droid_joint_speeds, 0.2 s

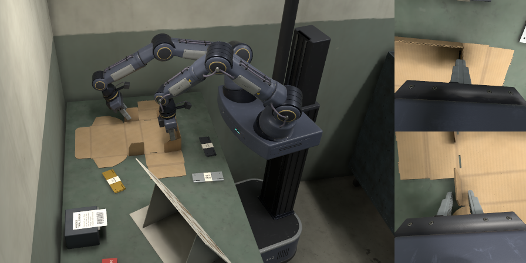R joints 8 76 -25 39 4 90 -2, 548 -319 41, -47 11 -87, 22 98 0, 32. L joints -31 63 -1 86 -18 51 33, 432 -49 81, -14 4 -99, 21 98 1, 0. Torso joints 578. Base. Camera 977 1318 1307, -34 -70 -63, -91 41 4

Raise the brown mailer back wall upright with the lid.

[0.01, 0.01, 0.00, -0.01, 0.00, -0.01, 0.00, 0.71, 0.00, 0.00, 0.00, 0.00, 0.00, 0.00, 0.00, 1.00, 0.000, 0.000, 0.000, 0.00]
